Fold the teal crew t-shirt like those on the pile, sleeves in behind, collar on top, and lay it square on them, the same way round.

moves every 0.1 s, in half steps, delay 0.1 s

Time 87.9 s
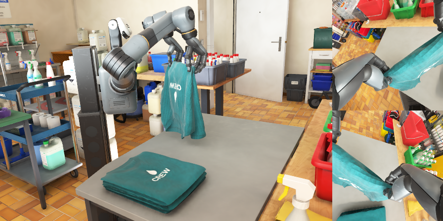C517 R525546545469594487588533534006t515537622i525559625m506561624r487556622e458529486 L506546594469594488413466465002t518459621i525440625m506441624r487445621e486499682

R490498496500502503500 L494500497499504501500
R493500499 L496498499
R497500500
hold
Rr500497499
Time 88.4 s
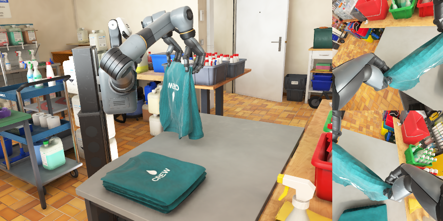C517 R523546544468594488588534533006t515537622i525559625m506561624r487556622e456528486 L505546594468594488412466467002t518459621i525440625m506441624r487445621e486499682

hold
hold
Rr500498499
hold
hold
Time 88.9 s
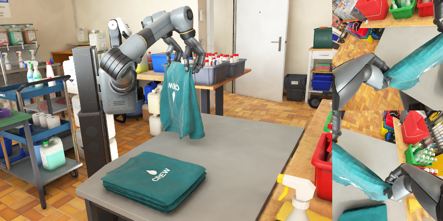C517 R523546544468594488588534533006t515537622i525559625m506561624r487556622e456528486 L505546594468594488412466467002t518459621i525440625m506441624r487445621e486499682

hold
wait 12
B500500498
B500500491
B500500481
R497498497500502500500 B500500469
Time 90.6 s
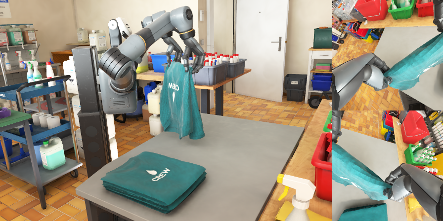C517 R522546542467594488589535531006t515537622i525559625m506561624r487556622e453528486 L504546592468594488411465469002t518459621i525440625m506441624r487445621e488499680

B500500460
B500500452
R499500499 L499500499 B500500445
B500500438
B500500432
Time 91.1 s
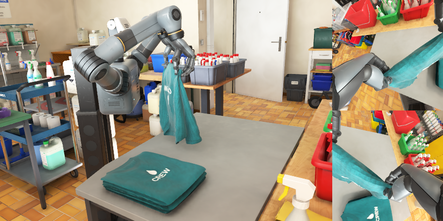C517 R508546524466594495593534513006t514537622i525559625m506561624r487556622e429528482 L500546577466594495407465487001t518459621i525440625m506441624r487445621e501499667

Rm500489496 B500500428
B500500424
Ri498480491 B500500421
R497498500 B500500420
Rr500497499 B500500420
